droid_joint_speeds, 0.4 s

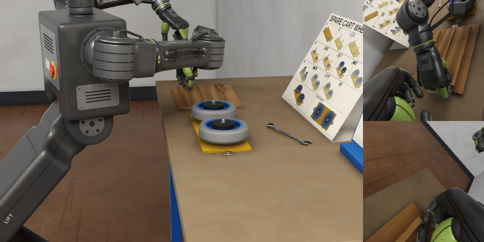R joints 84 -19 -90 51 101 -52 -28, 428 289 -5, 0 4 -100, -5 100 4, 2, tips 18 34 105, 18 58 107, 7 44 72, -10 40 64, -21 39 58. L joints 130 80 -120 98 123 -72 -45, 425 369 118, -1 0 -100, -50 87 0, 11, tips 17 -28 106, 17 -66 108, 6 -44 74, -9 -40 66, -21 -39 59. Torso joints 332. Base. Camera -329 -1496 508, 37 88 -31, 92 -39 -2

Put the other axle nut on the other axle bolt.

[0.10, 0.01, -0.03, 0.03, 0.10, 0.00, 0.03, 1.00, 0.000, 0.003, -0.001, 0.000, -0.006, -0.003, 0.000, 0.000, -0.010, 0.000, 0.000, -0.010, 0.003, 0.003, -0.008, 0.01, 0.00, 0.00, 0.00, 0.00, -0.01, 0.01, 0.88, 0.000, 0.000, 0.000, 0.000, 0.000, 0.000, 0.000, 0.000, 0.000, 0.000, 0.000, 0.000, 0.000, 0.000, 0.000, -0.004, 0.000, 0.000, 0.000]
